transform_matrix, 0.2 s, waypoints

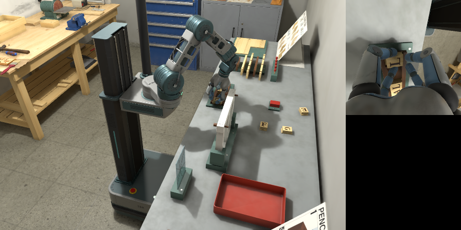R 345 167 845, -26 1 -97, -70 69 20, 36, tips 0 -34 158, 18 0 153, 0 21 153, -35 0 158. Base. Camera 608 -1211 1758, -28 75 -60, 94 33 -3
matrix: -0.667 -0.699 -0.257 0.345 -0.726 0.688 0.013 0.167 0.168 0.196 -0.966 0.845; gripper: 0.036; thumb: 0.000 -0.034 0.158; index: 0.018 0.000 0.153; middle: 0.000 0.021 0.153; ring: -0.035 0.000 0.158
base: 0.000 0.000 0.000

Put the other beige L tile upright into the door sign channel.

matrix: -0.663 -0.694 -0.280 0.346 -0.725 0.688 0.014 0.168 0.183 0.212 -0.960 0.843; gripper: 0.021; thumb: 0.000 -0.025 0.155; index: 0.018 0.000 0.152; middle: 0.000 0.020 0.153; ring: -0.020 0.000 0.153
